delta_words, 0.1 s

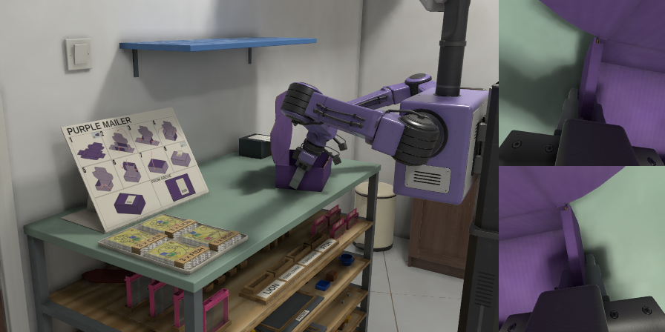R 211 513 1870, -40 91 12, 27 -1 96, 13. L 152 514 1658, -39 92 11, 28 0 96, 13. Base. Camera 536, 0 27 96, 100 0 0

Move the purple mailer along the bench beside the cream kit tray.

R left 1 up 11 tipleft 1 close 5 L left 3 up 12 away 2 cw 1 tipleft 1 close 10 B500500500
